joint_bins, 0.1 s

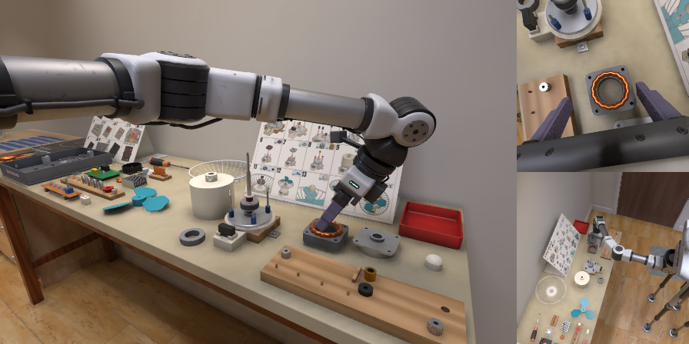R joints -6 90 102 64 102 105 -145, 825 -163 875, 1 50 -86, 100 -3 0, 94. Torso joints 658. Base. Camera 314 -320 1140, 79 52 -32, 54 -84 -3

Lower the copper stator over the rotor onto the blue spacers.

131 127 129 122 129 127 130 218 128 128 128 128
